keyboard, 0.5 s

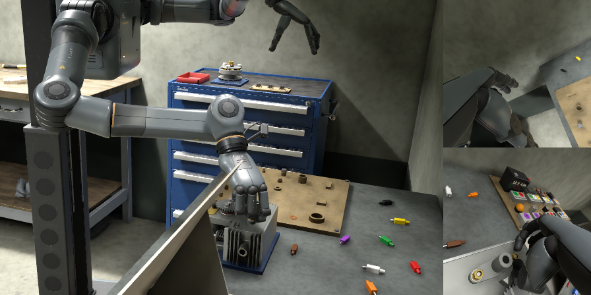R 77 442 872, 4 100 -3, 34 -5 -94, 4, tips 15 31 108, 25 59 109, 6 44 70, -13 41 62. L 212 160 1391, 0 100 0, -100 0 9, 96, tips 17 13 122, 29 -106 123, 6 -107 125, -18 -107 121. Base. Camera 522, 1 32 95, 100 -4 0

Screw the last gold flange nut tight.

R> d2 f1 w1 q51 thumb 2 1 0 index 0 1 0 middle 0 0 4 ring 0 -1 4
